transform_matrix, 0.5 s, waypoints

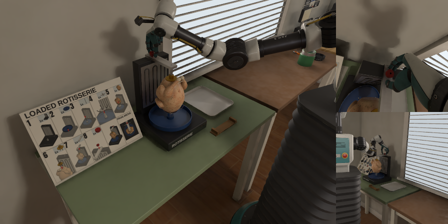R 505 -624 1176, 0 0 -100, -1 -100 0, 37, tips 15 21 124, 23 73 125, 6 73 125, -10 40 63, -22 40 56. Base. Camera 872 342 1609, -34 -73 -60, -91 41 1
matrix: 1.000 -0.011 0.002 0.505 -0.011 -1.000 0.003 -0.624 0.002 -0.003 -1.000 1.176; gripper: 0.037; thumb: 0.015 0.021 0.124; index: 0.023 0.073 0.125; middle: 0.006 0.073 0.125; ring: -0.010 0.040 0.063; little: -0.022 0.040 0.056
base: 0.000 0.000 0.000

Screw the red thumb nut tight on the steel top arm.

matrix: 0.757 0.654 0.002 0.504 0.654 -0.757 0.000 -0.624 0.002 0.001 -1.000 1.176; thumb: 0.015 0.020 0.124; middle: 0.006 0.072 0.125; ring: -0.010 0.040 0.066; little: -0.022 0.040 0.059
